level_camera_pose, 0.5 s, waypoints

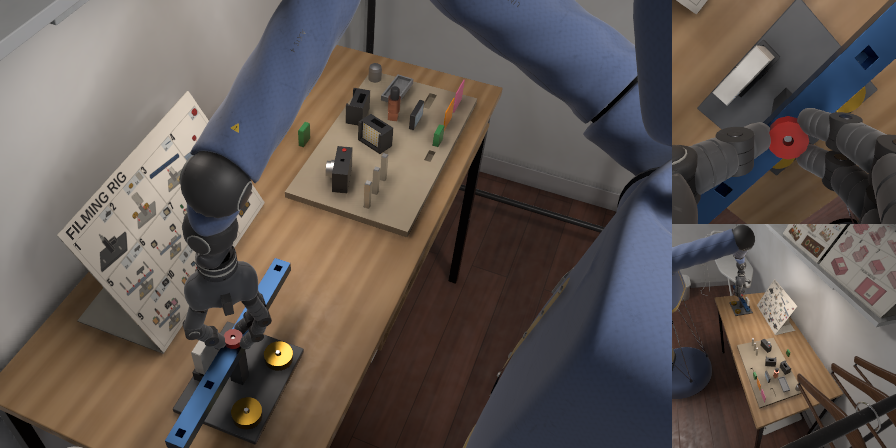R -171 1010 685, 0 100 0, 94 0 33, 18, tips 0 -20 176, 15 20 178, -15 21 178. Base. Camera 1156, 0 73 68, 100 0 0
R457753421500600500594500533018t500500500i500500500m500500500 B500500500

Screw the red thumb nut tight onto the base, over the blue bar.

R457752421500600500579500439003t500518492i500486494m500484494
